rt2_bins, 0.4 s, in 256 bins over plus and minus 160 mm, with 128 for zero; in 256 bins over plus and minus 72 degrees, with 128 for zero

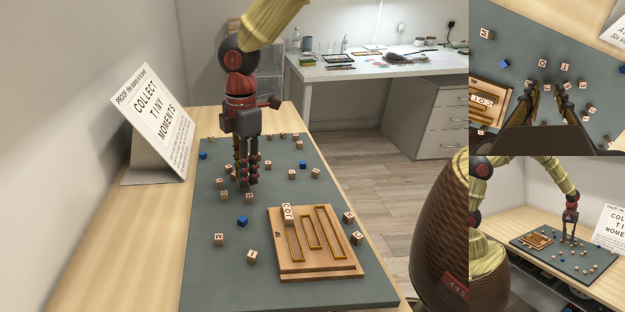R 485 -366 69, 0 1 -100, 8 -100 -1, 32. Camera 703 157 472, -30 -80 -53, -93 38 -5

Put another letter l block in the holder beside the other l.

0 128 127 113 128 128 128 193
